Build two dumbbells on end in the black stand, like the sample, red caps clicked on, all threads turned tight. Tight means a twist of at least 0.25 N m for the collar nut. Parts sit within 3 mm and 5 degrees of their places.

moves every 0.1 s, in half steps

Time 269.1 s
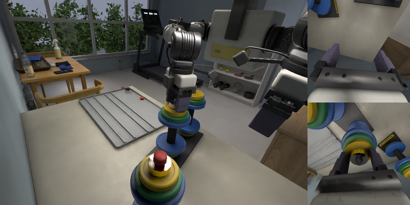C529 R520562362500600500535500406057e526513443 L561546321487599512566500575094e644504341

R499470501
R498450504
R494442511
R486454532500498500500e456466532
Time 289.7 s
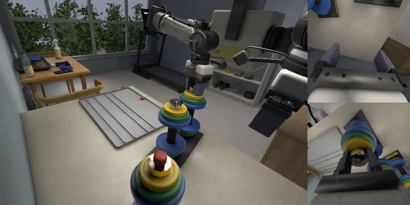C529 R542562392499600500535500406043e505502463 L561546321487599512566500575094e644504341

R501502501499606499500e503484500
R501502501499606499510
R503502500500606500500
R503502500500600500500
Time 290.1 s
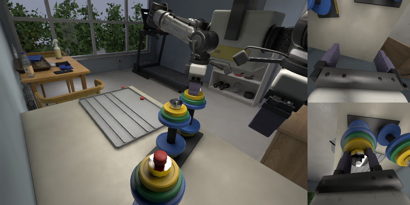C529 R542563392500600500457500410043e505499463 L561546321487599512566500575094e644504341

R503502500500562500500
R503502500500522500500
hold
hold
hold
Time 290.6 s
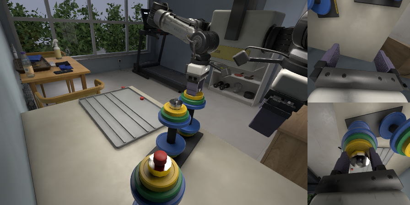C529 R542563392500600500441500419053e506499463 L561546321487599512566500575094e644504341

hold
R500498500500456500500e500500500
R500498500500412500500
R499500501500394500500e496512501
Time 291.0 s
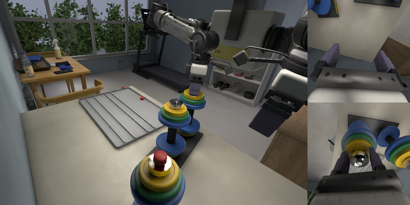C529 R542563392500600500480500402053e505499463 L561546321487599512566500575094e644504341

R499500501500394500500
R500498500500394500500
R500500500500394500500e499512499
R500500500500394500500
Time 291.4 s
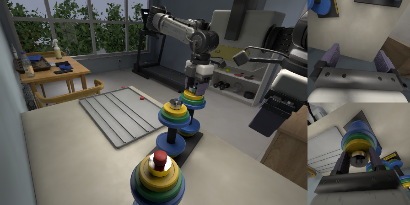C529 R542563392500600500557500418053e504502463 L561546321487599512566500575094e644504341

R500500500500396500500e497506503
R500500500500396500500
R500500500500394500500
R500500500500394500500
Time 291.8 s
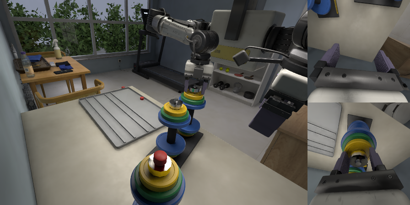C529 R542562392500600500598500482053e504505463 L561546321487599512566500575094e644504341

R500500500500394500500e502506496
R500500500501394501500
R500498500501394501500
R500500500500394500500e499506501
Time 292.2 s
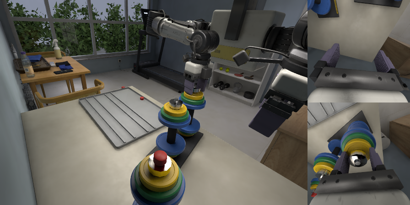C529 R542562392500600500581500558053e504507463 L561546321487599512566500575094e644504341

R500500500500394500500
R500500500500394500500
R500500500500394500500e499504501
R500500500500394500500
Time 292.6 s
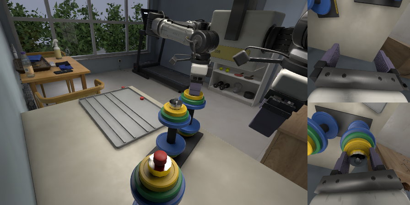C529 R542562392500600500515500599053e503508463 L561546321487599512566500575094e644504341

R500498500500394500500
R500500500500396500500e499504501
R499500499500396500500
R499500499500394500500
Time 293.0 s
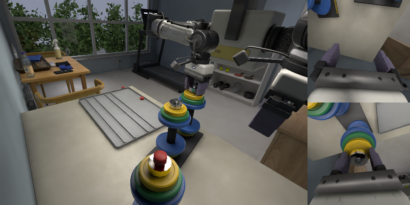C529 R542562392500600500440500580053e503509463 L561546321487599512566500575094e644504341

R500500500500394500500e499506501
R501500501500394500500
R500498500500394500460
R500500500500394500460e500500500
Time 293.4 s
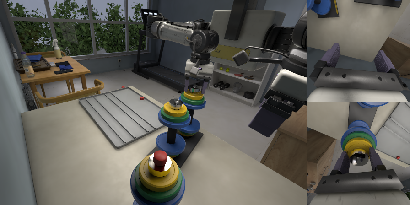C529 R542562392500600500401500513053e503511463 L561546321487599512566500575094e644504341

R500500500500402500460
R500500500500438500500
hold
R500500500500498500460
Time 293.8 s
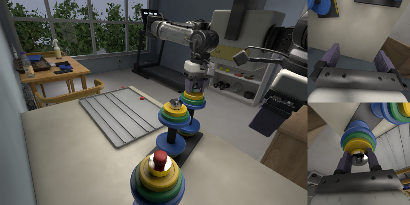C529 R542562392500600500403500475042e503511464 L561546321487599512566500575094e644504341

R501500501500500500490
R501500501500500500490
R500500500500500500490
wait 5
R501500501500544500500
R501500501500588500500e501492499
